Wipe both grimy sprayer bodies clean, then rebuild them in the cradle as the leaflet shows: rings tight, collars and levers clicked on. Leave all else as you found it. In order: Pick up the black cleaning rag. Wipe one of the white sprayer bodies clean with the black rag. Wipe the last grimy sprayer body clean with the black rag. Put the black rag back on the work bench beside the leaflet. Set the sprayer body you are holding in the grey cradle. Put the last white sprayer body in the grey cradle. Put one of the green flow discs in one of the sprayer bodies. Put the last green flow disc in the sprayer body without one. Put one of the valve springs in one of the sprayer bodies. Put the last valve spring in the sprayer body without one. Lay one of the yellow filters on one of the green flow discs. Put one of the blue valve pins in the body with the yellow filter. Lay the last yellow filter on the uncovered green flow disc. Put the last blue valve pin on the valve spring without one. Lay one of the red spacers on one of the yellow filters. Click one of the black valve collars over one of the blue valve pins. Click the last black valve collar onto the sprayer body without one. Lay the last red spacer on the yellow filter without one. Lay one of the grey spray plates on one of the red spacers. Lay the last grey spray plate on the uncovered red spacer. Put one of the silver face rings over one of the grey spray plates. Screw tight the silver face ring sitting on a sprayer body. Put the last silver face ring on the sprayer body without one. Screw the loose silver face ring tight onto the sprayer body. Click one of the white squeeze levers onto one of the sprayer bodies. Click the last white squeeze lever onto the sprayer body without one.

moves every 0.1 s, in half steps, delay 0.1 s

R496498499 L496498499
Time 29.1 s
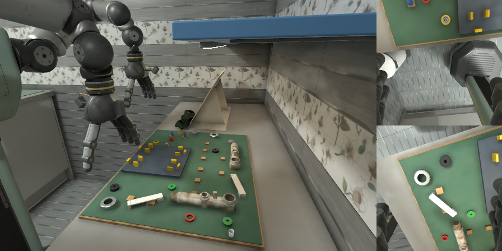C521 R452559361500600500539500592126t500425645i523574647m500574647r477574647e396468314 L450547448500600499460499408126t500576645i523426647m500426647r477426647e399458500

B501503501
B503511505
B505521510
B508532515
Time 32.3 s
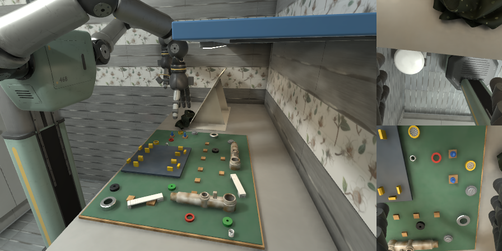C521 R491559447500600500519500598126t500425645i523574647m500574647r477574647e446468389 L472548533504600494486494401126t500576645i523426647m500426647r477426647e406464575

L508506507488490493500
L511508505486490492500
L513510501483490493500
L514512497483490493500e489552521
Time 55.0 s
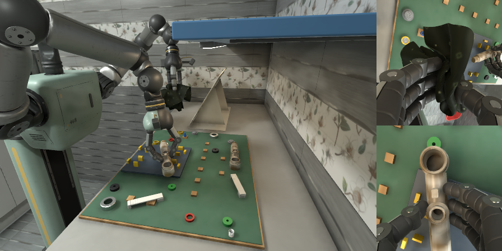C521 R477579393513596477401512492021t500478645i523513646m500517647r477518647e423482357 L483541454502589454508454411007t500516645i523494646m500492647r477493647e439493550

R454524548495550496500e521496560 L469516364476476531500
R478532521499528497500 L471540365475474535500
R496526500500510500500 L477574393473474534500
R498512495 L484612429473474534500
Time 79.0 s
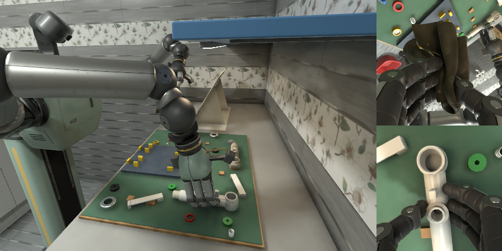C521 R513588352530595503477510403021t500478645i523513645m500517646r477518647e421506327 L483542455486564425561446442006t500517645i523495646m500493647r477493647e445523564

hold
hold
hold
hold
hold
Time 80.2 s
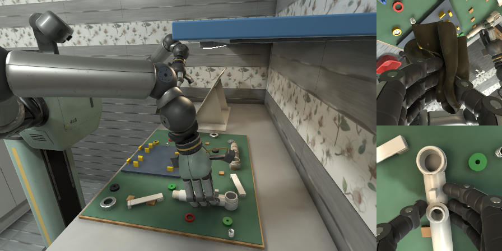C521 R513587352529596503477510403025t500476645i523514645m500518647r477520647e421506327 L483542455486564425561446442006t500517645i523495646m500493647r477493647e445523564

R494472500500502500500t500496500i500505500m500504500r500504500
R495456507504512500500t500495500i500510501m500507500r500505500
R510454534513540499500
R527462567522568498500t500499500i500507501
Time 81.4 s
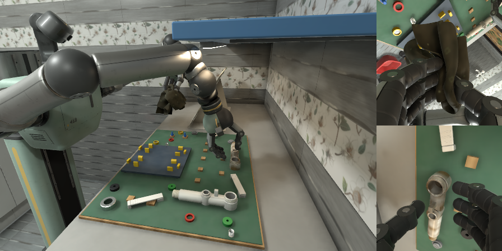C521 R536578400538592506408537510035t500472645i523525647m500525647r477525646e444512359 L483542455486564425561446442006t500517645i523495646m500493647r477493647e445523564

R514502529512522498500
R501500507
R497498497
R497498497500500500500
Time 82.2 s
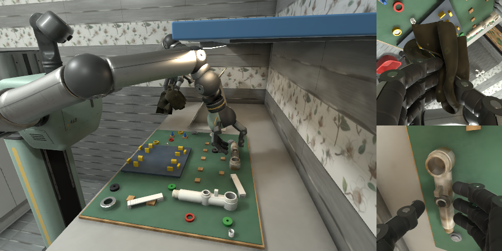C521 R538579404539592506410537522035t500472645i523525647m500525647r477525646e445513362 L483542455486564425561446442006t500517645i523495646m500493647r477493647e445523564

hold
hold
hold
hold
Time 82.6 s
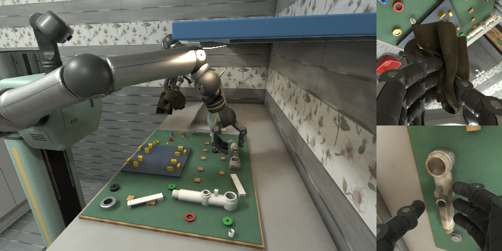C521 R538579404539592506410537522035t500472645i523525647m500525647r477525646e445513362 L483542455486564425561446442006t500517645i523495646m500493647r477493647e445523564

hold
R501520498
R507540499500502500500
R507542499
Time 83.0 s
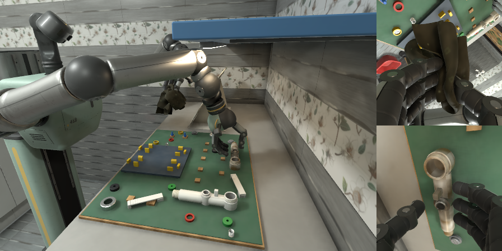C521 R539583404539592506410537522035t500472645i523525647m500525647r477525646e446516363 L483542455486564425561446442006t500517645i523495646m500493647r477493647e445523564

R504534500
R501518498
hold
hold
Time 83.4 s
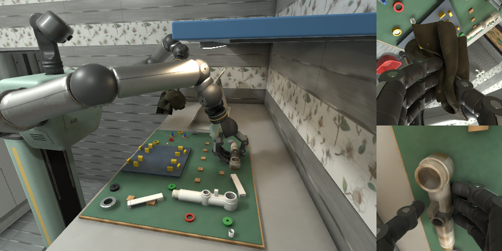C521 R540588404539592506410537522035t500472645i523525646m500525647r477525646e447518363 L483542455486564425561446442006t500517645i523495646m500493647r477493647e445523564

hold
hold
hold
Ri500501500
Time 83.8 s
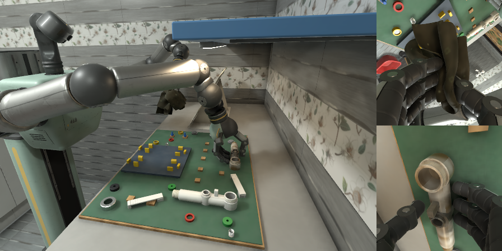C521 R540588404539592506410537522035t500472645i523525647m500525647r477525646e447518363 L483542455486564425561446442006t500517645i523495646m500493647r477493647e445523564

hold
hold
Rt500505499i500497500m500496500r500497500
R496500498t500508499i500493500m500493500r500494500
R496502498t500511499i500490500m500490500r500491500
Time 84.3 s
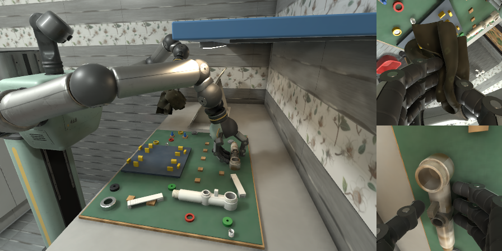C521 R540588404539592506410537522032t500474645i523524646m500524647r477524646e447518363 L483542455486564425561446442006t500517645i523495646m500493647r477493647e445523564

R496502498t500505500i500495500m500495500r500496500
R496500498t500499500i500495500m500499500r500496500
R494502500t500504499i500499500m500498499r500499500
Rt500511496i500496499m500495498r500496499
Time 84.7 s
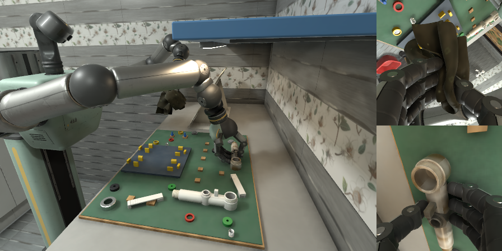C521 R540588404539592506410537522023t500478645i523518647m500519647r477519647e447519362 L483542455486564425561446442006t500517645i523495646m500493647r477493647e445523564

Rt500517494i500494498m500492497r500495498
Rt500517493i500493497m500492497r500494497
Rm500491497r500493497
Rr500494498
Rt500516494
R496498498
R492480499
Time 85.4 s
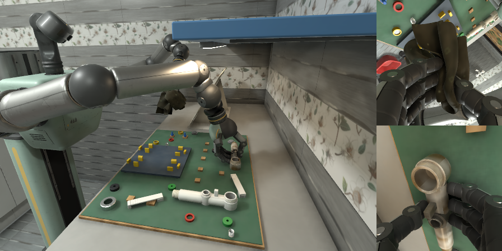C521 R539588404539592506410537522021t500480644i523517646m500518646r477517646e447519362 L483542455486564425561446442006t500517645i523495646m500493647r477493647e445523564

R490464498
R491468496
hold
hold
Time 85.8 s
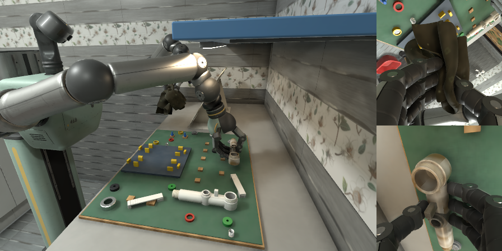C521 R538583404539592506410537522020t500480644i523517646m500518646r477518646e446516362 L483542455486564425561446442006t500517645i523495646m500493647r477493647e445523564

hold
R498498499
hold
hold
hold
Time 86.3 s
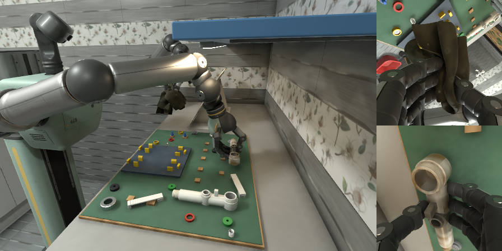C521 R538583404539592506410537522020t500480644i523517646m500518646r477518646e446516362 L483542455486564425561446442006t500517645i523495646m500493647r477493647e445523564

hold
hold
hold
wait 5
R459474494501500498500e482476469
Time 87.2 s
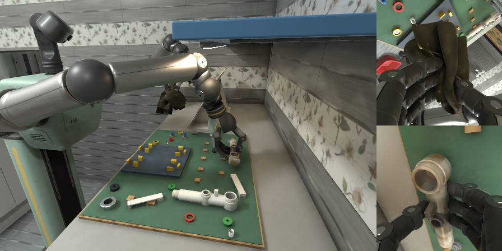C521 R538583404539592506410537522020t500480644i523517646m500518646r477518646e446516362 L483542455486564425561446442006t500517645i523495646m500493647r477493647e445523564

R422454490e459450438
R396462485e450456426
R387488486502500501500e450466428
R385500485503500503500e447474429
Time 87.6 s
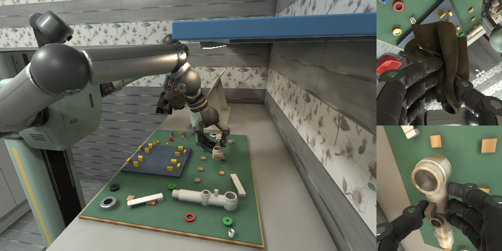C521 R521577402540591506410538522020t500480644i523517646m500518646r477518646e439508350 L482542455486564425561446442006t500517645i523495646m500493647r477493647e445523564

R383500485503498503500e448486431 L499500493
R383500485e447488439 L492498462504500500500
R383498485e441476448 L483496426507500499500e535474456
R383498485504500502500i500492497e442480452 L475498392510500497500e550464432
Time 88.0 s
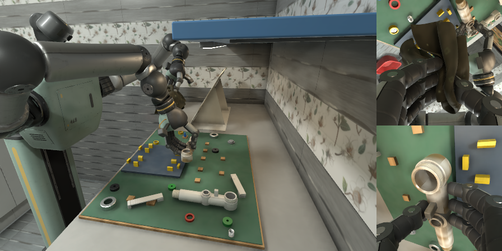C521 R496577399539592508410537522020t500480644i523517646m500518646r477518646e426503335 L482542450486566426561447441006t500517645i523495646m500493647r477493647e447522562

R383502485 L470502373512500496500e561460408
R396518485 L470526373515500495500e561468398
R418532488501500503500 L476556391517500496500e552482405
R456536497501498503500 L483592426516500498500e544508425
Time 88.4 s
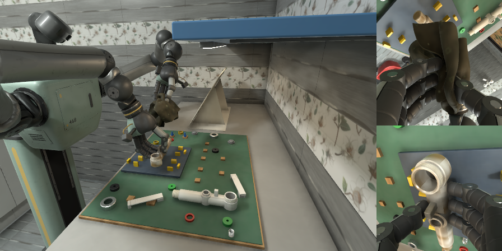C521 R473580395539592509410536523020t500480644i523517646m500518646r477518646e414501325 L476547424487574434559452435006t500517645i523495646m500493647r477493647e459515544

R490532503 L489614463514498497500e532526455
R502520505 L493616484512500496500e525534471
L496600494510500497500e519532480
R496502500 L494566498505500498500
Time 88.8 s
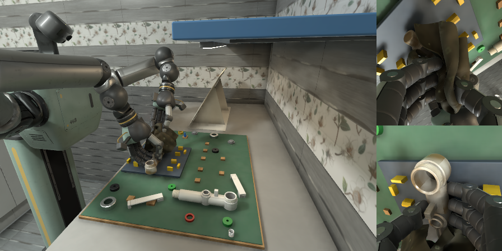C521 R470585395538592510409536522020t500480644i523517646m500518646r477518646e414504322 L474573415488581443559459430006t500517645i523495646m500493647r477493647e467520530

L496534500503500499500
L497512501
hold
hold
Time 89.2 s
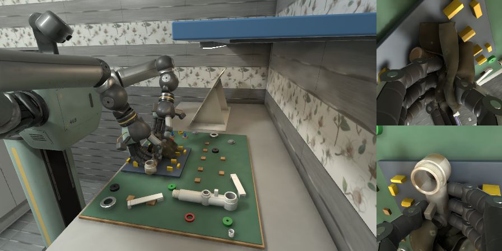C521 R470585395538592510409536522020t500480644i523517646m500518646r477518646e414504322 L474578415489582443558459430006t500517645i523495646m500493647r477493647e468522529

L498498499
L497500486
L494502472
L493500465
L493500469
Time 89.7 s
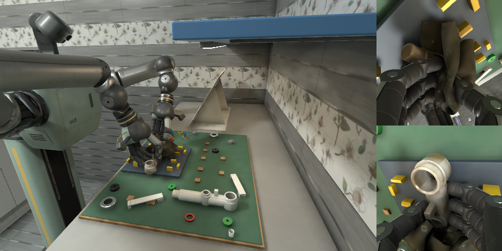C521 R470585395538592510409536522020t500480644i523517646m500518646r477518646e414504322 L473578410489582444559460430006t500517645i523495646m500493647r477493647e470521525

L495502496
L501502524
L505500536
L503500534
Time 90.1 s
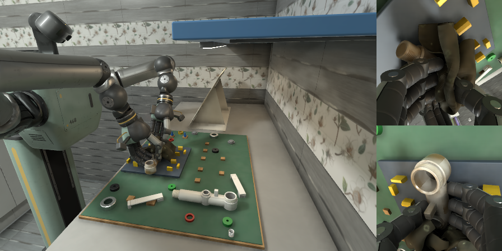C521 R470585395538592510409536522020t500480644i523517646m500518646r477518646e414504322 L474578412489582444558459430006t500517645i523496646m500493647r477493647e469522527

L500502506
L496502479
L492502467
L492502467
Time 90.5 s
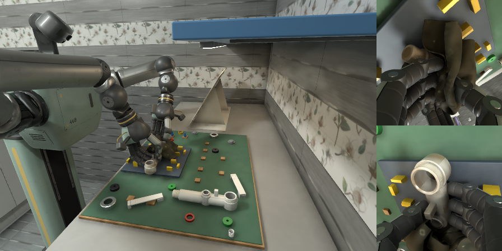C521 R470585395538592510409536522020t500480644i523517646m500518646r477518646e414504322 L473578410489582443559459430006t500517645i523496646m500493647r477493647e470522525

L497502492
L502502520
L503502536
L502502533
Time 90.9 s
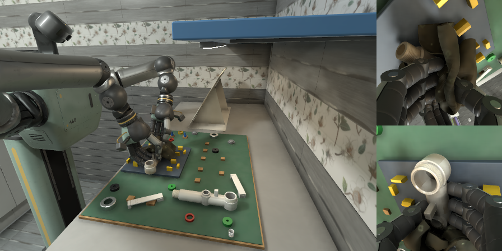C521 R470585395538592510409536522020t500480644i523517646m500518646r477518646e414504322 L474578412489582444558459430006t500517645i523496645m500493647r477493647e469522527

L499500508
L495500481
L493502465
L494502467
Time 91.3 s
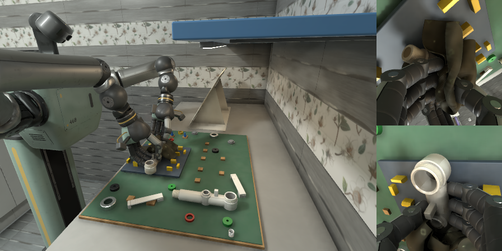C521 R470585395538592510409536522020t500480644i523517646m500518646r477518646e414504322 L473578411489582444558459430006t500517645i523496645m500493647r477493647e469522527

L497502492
L501502520
L503502536
L503500534
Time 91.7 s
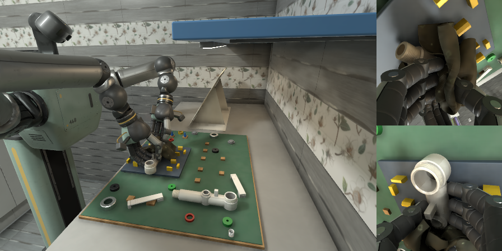C521 R470585395538592510409536522020t500480644i523517646m500518646r477518646e414504322 L474578411489582444558460430006t500517645i523496645m500493647r477493647e470522525

L499500508
L496502479
L493502465
L491502468
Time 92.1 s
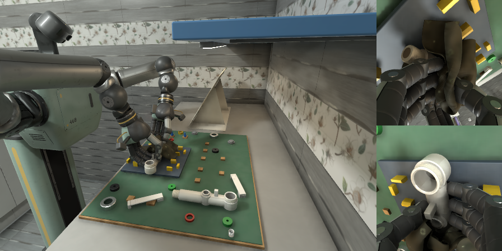C521 R470585395538592510409536522020t500480644i523517646m500518646r477518646e414504322 L473578410489582444559459430006t500517645i523496646m500493647r477493647e470523525

L494502493
L501502520
L505502535
L503502534500500500500
